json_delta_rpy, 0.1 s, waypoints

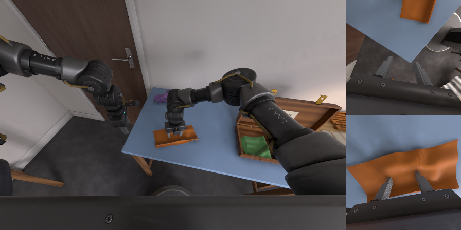R 470 -12 14, 0 0 -100, 18 -98 0, 61. L 443 235 153, 0 0 -100, -99 -17 0, 57. Base. Head 0 52. Camera 125 0 646, 62 0 -78, 0 -100 0

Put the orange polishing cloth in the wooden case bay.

{"right": {"position": {"x": -0.8, "y": 0.1, "z": -3.9}, "rotation": {"roll": 0.1, "pitch": 0.0, "yaw": 0.3}, "grip": 0.50}, "left": {"position": {"x": 0.4, "y": -0.8, "z": -1.1}, "rotation": {"roll": 0.0, "pitch": 0.1, "yaw": 0.0}}, "head": {"pan": 0.9, "tilt": -0.2}}
